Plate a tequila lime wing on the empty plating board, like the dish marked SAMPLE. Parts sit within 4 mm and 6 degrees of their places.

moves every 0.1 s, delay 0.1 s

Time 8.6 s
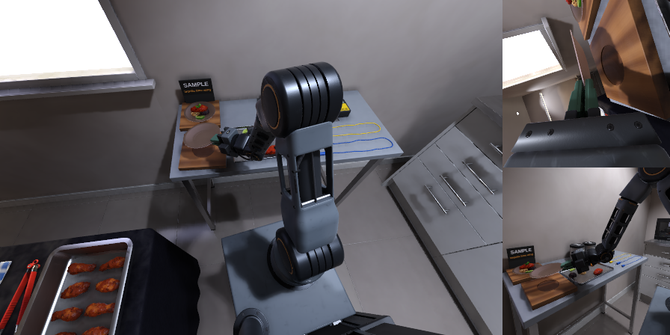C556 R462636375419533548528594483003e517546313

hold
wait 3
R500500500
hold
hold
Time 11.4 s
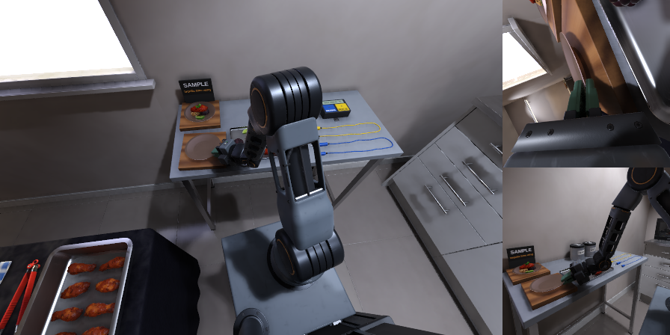C556 R462651374424547545540589476010e513551320

hold
hold
hold
R502500499
R504499497
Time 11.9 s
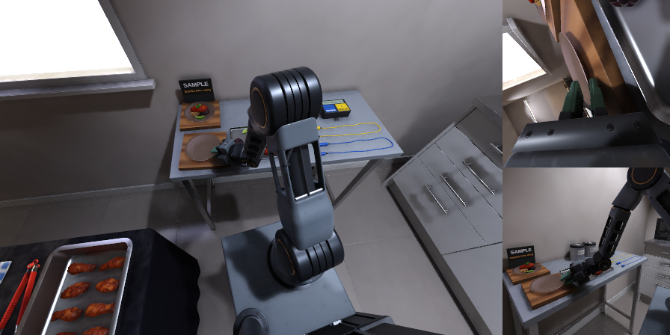C556 R462651374424547544541588476015e513551319

R507496496
R509492495
R510486495501499500500
R509480498503494499500
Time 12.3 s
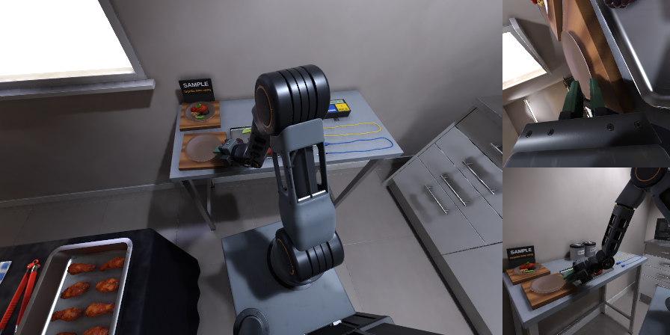C556 R466648372424547544541588477015e516548316

R508478504506487497500
R507480510511479495500
R507485515515471493500
R507491518517466490500
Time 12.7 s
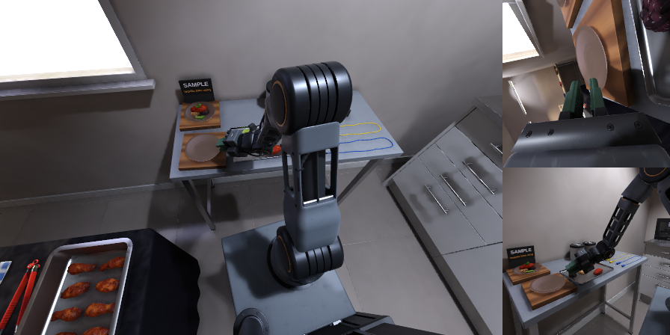C556 R469639375416547527550586505015e522546315

R508496519519463488500
R509500518520462487500
R510502518520463485500
R511503518519464483500
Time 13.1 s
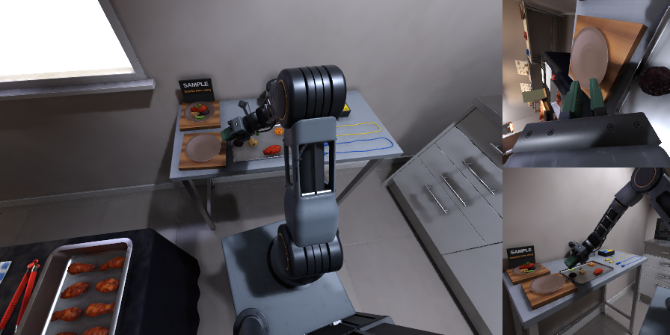C556 R473638384421561495547566558015e523552324

R511504519519465481500
R512505520519466479500
R513506522519468477500
R514507524519469475500
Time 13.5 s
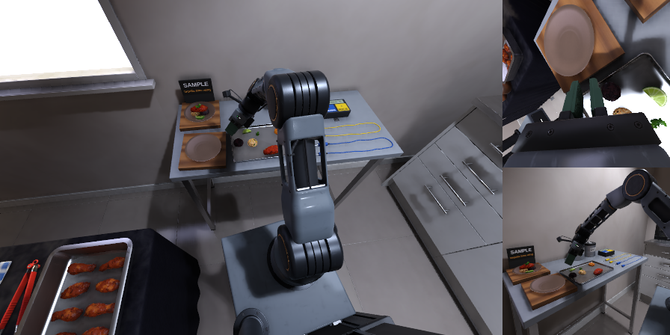C556 R478640393451585482523533592015e519558329

R515509526519471474500
R514511527517475475500
R512513525514480478500
R509514520511486484500
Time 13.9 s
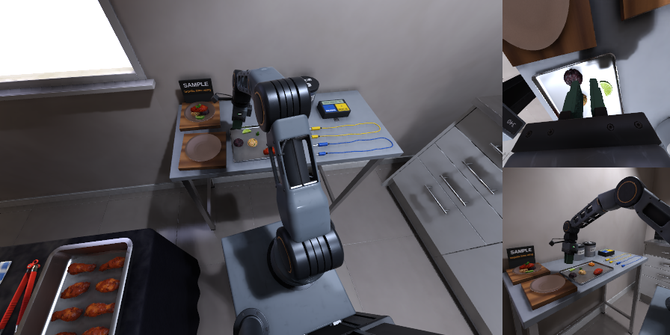C556 R485645404491599494491505599015e513563333

R506512513507492491500
R504507507503497496500
hold
R500501500
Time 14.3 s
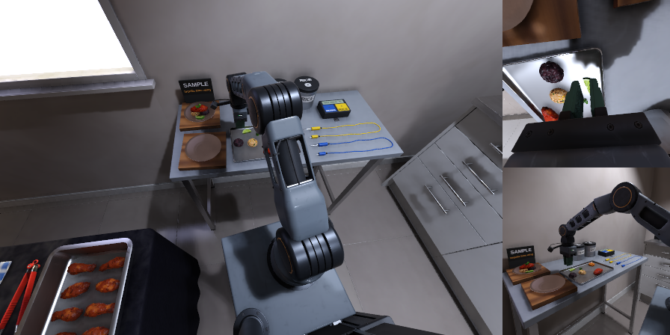C556 R486648408499600500484500599015e511566334

hold
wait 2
R499501499500500500515
R499504499
R498508500500500499500
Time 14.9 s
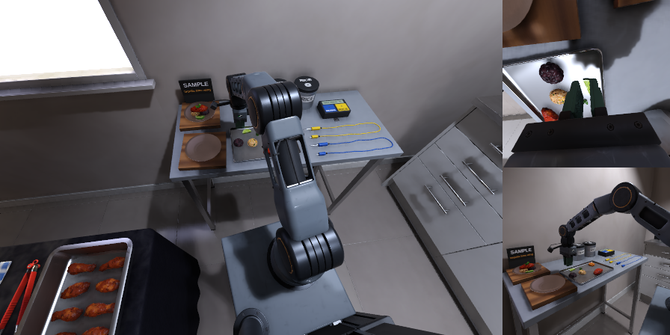C556 R486649408499600500484500599015e511566335

R498510500
R497512499
R498514499
R499513500
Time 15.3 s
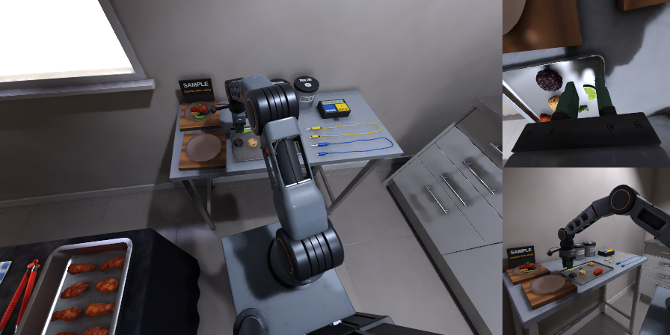C556 R485654408500600500484500599030e510568336

R500511500
R502509500
R504507501
R506504501
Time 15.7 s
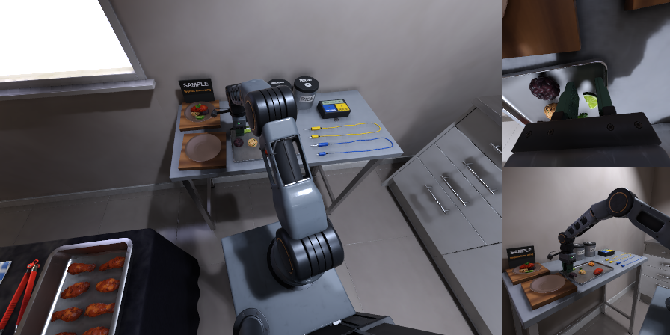C556 R486659408500600500484500599030e510570337

R508502501
R509500501
R510500502
R510500502
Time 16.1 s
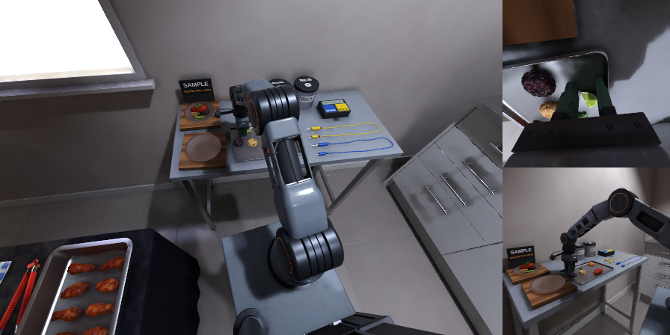C556 R490659409500600500484500599030e512570337

R510500502
R508500501
R506501501
R504501501
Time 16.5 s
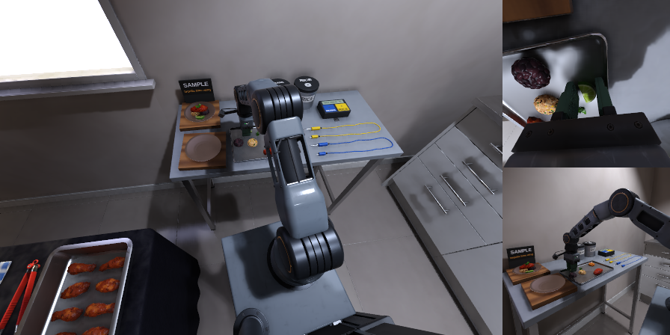C556 R493659409500600500484500599030e513570338

R503500500
hold
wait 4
R500500500500499500500
R500501500500497500500
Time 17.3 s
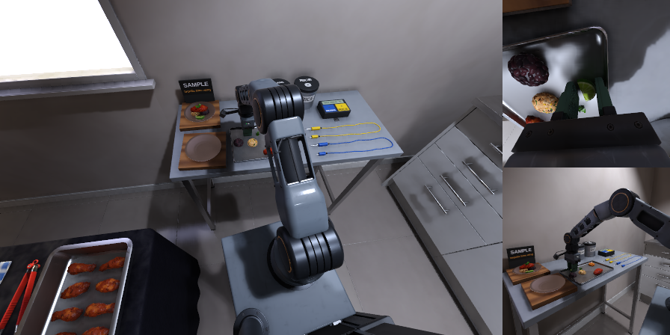C556 R494659409500600500484500599030e514569338

R501501500500496500500
R501500500500495500500
R501500500500496500500
R500500500500497500500
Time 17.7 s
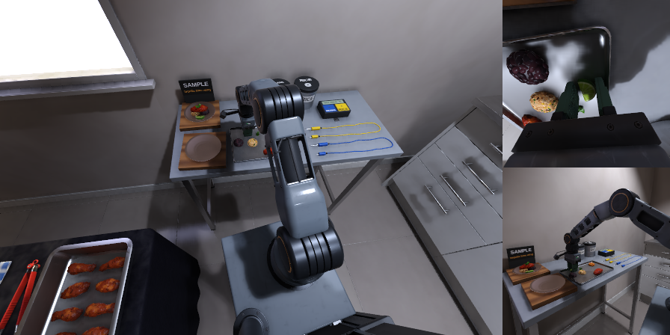C556 R494660409500600500478500598030e514569338

R500500500500498500500
hold
hold
R500500500500500500497
hold
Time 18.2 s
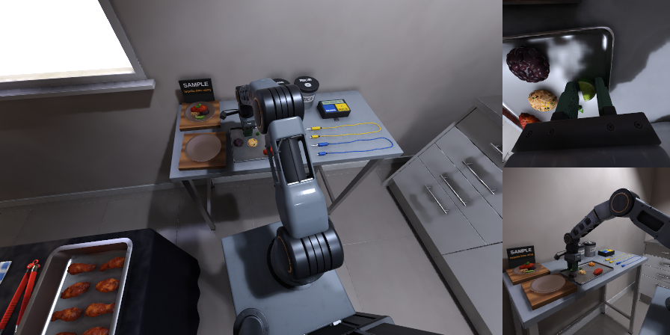C556 R494660409500600500476500597030e514569338

hold
R500500500500500500497
hold
R500500500500500500497
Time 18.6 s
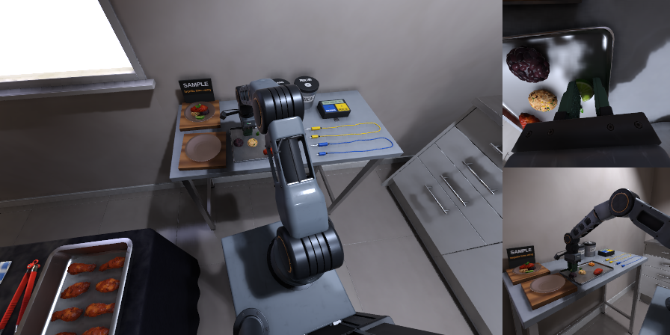C556 R494660409500600500476500597024e514569338

hold
R500500500500500500497
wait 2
R500498500
R500495500
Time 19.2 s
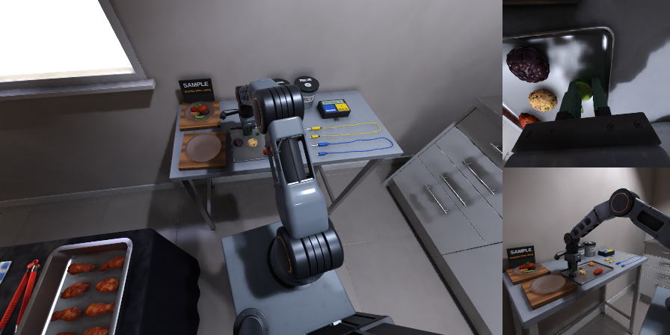C556 R494660409500600500476500597021e514569338

R498490499500504500500
R496484497500510500500
R492480493499518500500
R487479490498527500500
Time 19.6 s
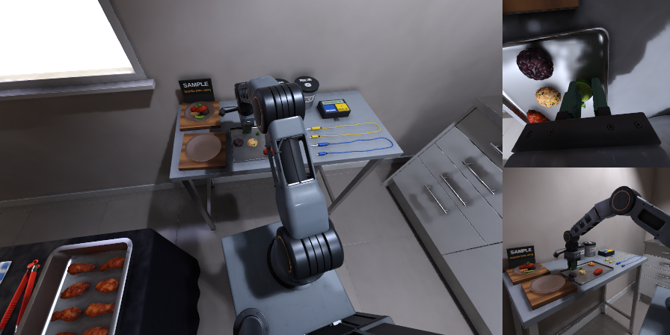C556 R493654408500600500486500599021e514566335

R483482487497535500500
R481485485497541499500
R481489484496544498500
R481491485496545498500
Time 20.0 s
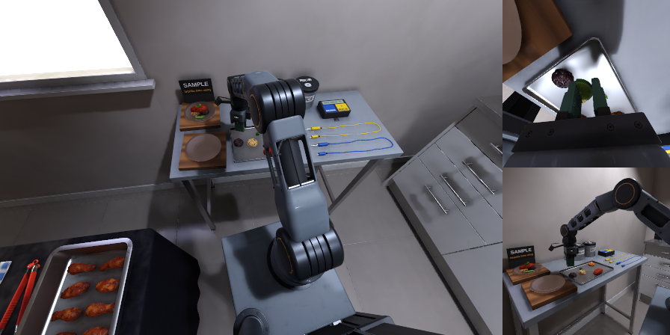C556 R485647402500600496541504591021e511562331

R482492486497544497500
R482493486497544497500
R482494485496545496500
R483495486496544495500
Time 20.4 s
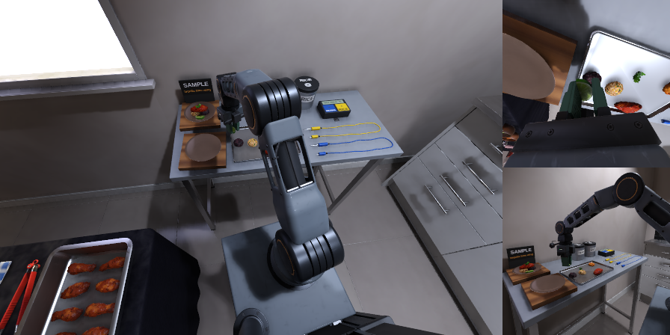C556 R477643396499600491589505544021e508561329

R483495486496544495500
R482495486497544494500
R482496486497544493500
R482496485496544493500
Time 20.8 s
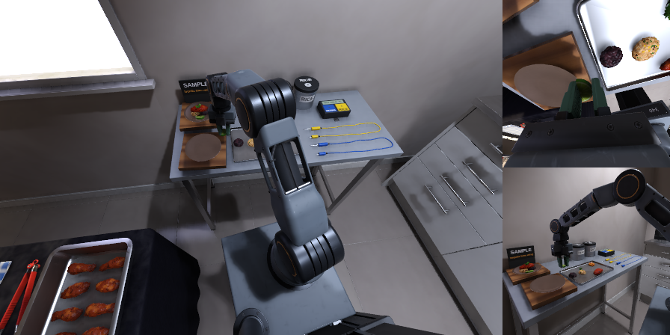C556 R469641389500599485598497479021e504560327

R482496485496544492500
R480497484497544491500
R478499482497543491500
R477501482497542491500
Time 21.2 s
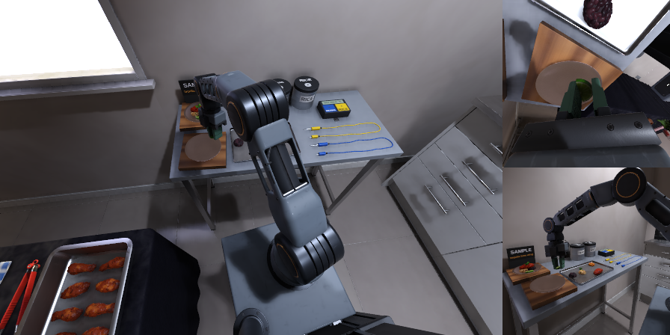C556 R461640382501598480562484423021e500560325

R477504482498537491500
R479507483498529492500
R483508486498520495500
R488508491499512497500
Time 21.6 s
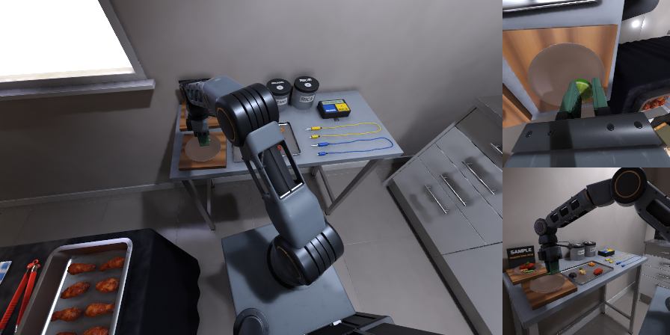C556 R451642374502597476515476404021e496562323

R494506495500505499500
hold
R500500499500500500500
hold
